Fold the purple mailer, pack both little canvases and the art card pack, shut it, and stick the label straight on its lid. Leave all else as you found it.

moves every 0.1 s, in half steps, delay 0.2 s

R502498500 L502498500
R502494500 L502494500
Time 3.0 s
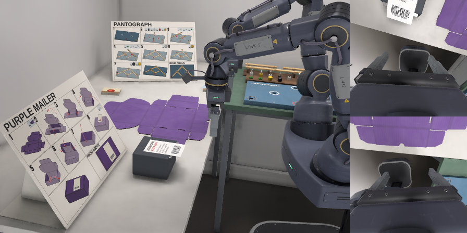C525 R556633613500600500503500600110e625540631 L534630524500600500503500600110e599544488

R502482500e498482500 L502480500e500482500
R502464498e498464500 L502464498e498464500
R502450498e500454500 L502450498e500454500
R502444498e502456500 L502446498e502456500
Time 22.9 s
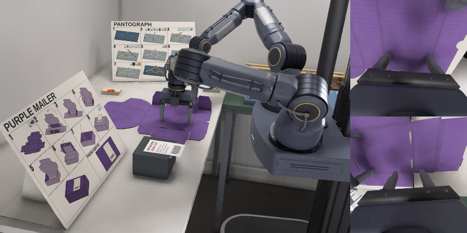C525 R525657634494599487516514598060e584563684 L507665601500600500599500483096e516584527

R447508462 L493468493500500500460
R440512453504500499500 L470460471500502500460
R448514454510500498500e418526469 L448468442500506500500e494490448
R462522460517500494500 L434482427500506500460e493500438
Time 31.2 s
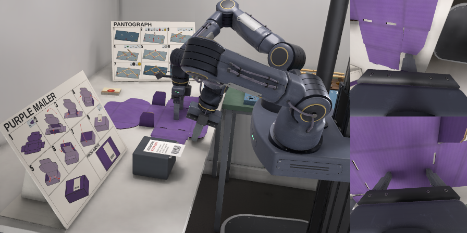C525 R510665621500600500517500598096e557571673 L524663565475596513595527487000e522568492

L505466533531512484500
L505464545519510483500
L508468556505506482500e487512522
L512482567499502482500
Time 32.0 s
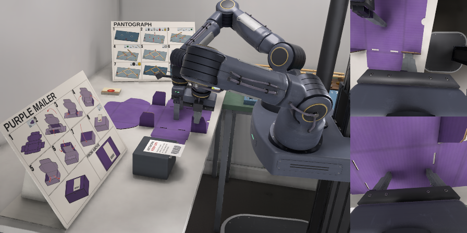C525 R510665621500600500517500598096e557571673 L527656585500595531598506483000e520573494

L504544513500500498500
L502528502
L498512498
L491488495491500503500e501492506
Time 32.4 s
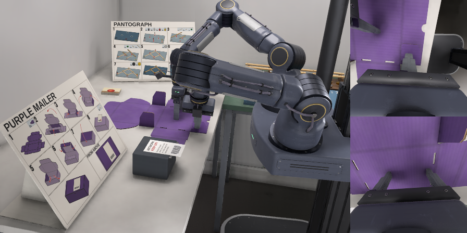C525 R510665621499600500517500598096e557571673 L528664589502595531598503483000e517578499

L479468491483500504500e504478513
L457460490479500505500
L441460487475498506540
L458440486478498511540
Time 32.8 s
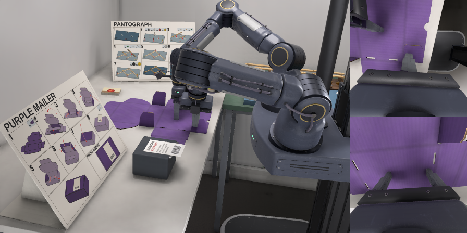C525 R510665621500600500517500598096e557571673 L523659588500598521598503482000e518575502

L492420485486500514540e521440507
L519440481492500513540
L527476480492498511540
L522496487495500507540
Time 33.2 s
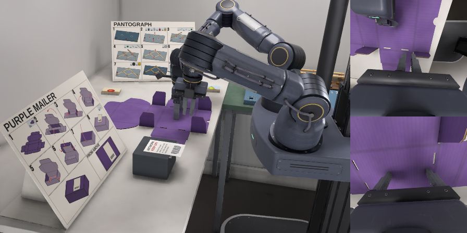C525 R510665621500600500517500598096e557571673 L520645584491599509598510483035e521564504

L509498493498500502540
L503500496500500500540
L502500498500500500539
L502500500
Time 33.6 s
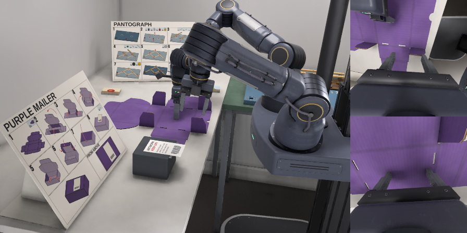C525 R510665621500600500517500598096e557571673 L522645583489599507598512483085e522562505

hold
L500504500
L500528500
L498548500
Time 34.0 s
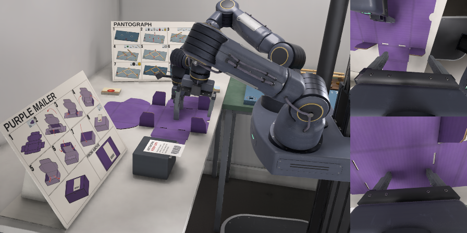C525 R510665621500600500517500598096e557571673 L522646583489599507598512483110e522562505

L490534500
L479506503
L473486504e499506494
L465480505e499504494
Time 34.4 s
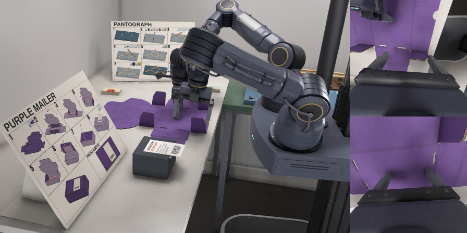C525 R510665621500600500517500598096e557571673 L520652583490599507598512482110e521565507

L459480506e500500498
L457484506e500500500
L452490507e498506502
L452498507e495510503
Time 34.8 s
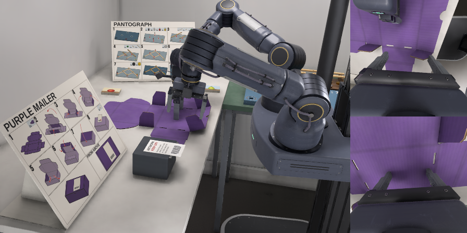C525 R510665621499600500517500598096e557571673 L513648584491599507598510482110e521566506

L450506507e493516507
L452512507
L455518505
L457522506
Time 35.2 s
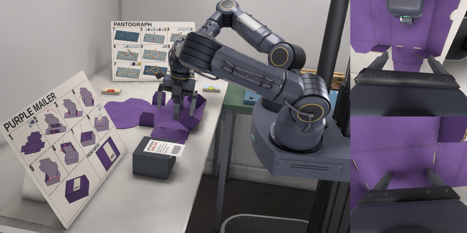C525 R510665621499600500517500598096e557571673 L504647586492599507598510482110e519569507

L461526504
L465526503
L448514508500500502500
L431502512498500498500
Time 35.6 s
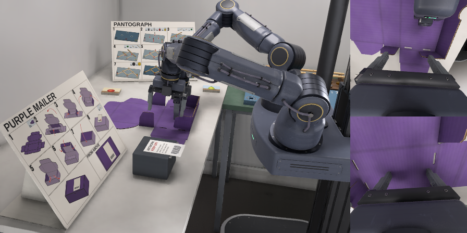C525 R510665621500600500517500598096e557571673 L495650588492599507598509483110e518572509

L446516510499498496500e490536525
L485532504499500492500
L515524496499500492500
L531502493499500494500
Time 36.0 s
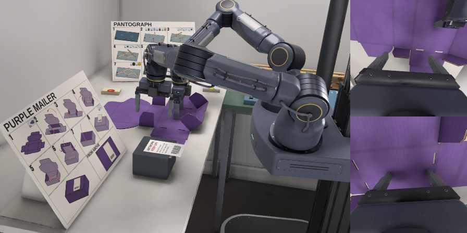C525 R510665621500600500517500598096e557571673 L486653589498600506598503483110e516579515

L535486493499500494500
L537484493497500491500
L541484494498500490500
L546486493498502488500
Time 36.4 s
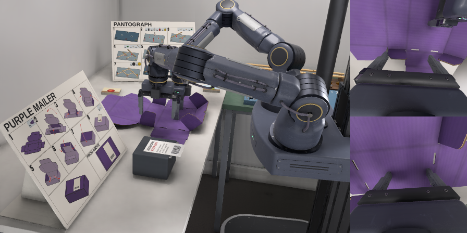C525 R510665621500600500517500598096e557571673 L492651588500600505599500483110e516577513

L550492489498502486500
L552498490496500485500
L552504490496500485500e497510491
L552510490496500483500
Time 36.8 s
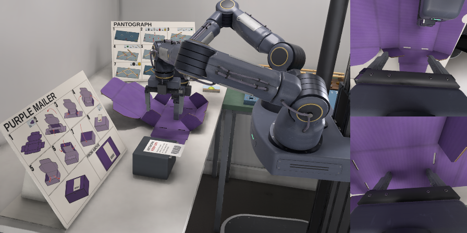C525 R510665621499600500517500598096e557571673 L499647587504600505598497483110e518573511

L552516490
L548522489
L538526490499502494500
L524526491
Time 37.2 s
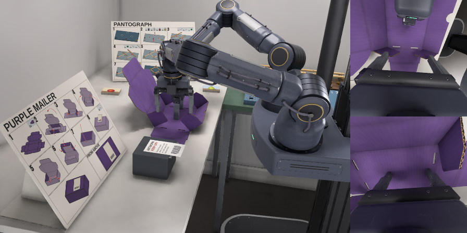C525 R510665621499600500517500598096e557571673 L509648585508600504598493483110e518573508

L511526494499500496500
L503524496498500498486
L492522497499500494500
L486520498498500488472
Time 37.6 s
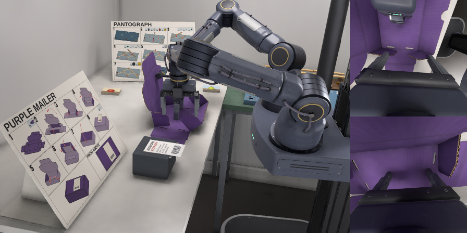C525 R510665621499600500517500598096e557571673 L511649585506600504598495482110e518572507

L482524499
L480528499498500490460
L480534499497500493460
L484534500498500500460
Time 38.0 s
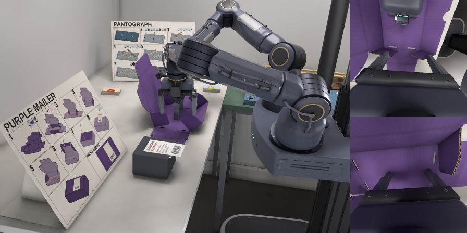C525 R510665621499600500517500598096e557571673 L507649586508600505598493482086e518573508

L488532498499500506475
L490530499501500508478
L494526497501500508500
L499522496501500506494
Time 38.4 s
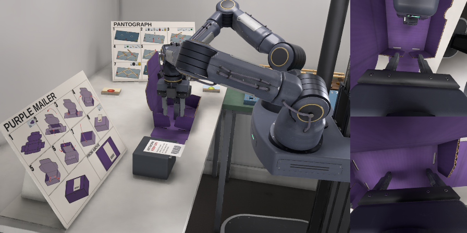C525 R510665621499600500517500598096e557571673 L505651586504600505598497483039e518573509

L501526496
L503522496
L503522496
hold
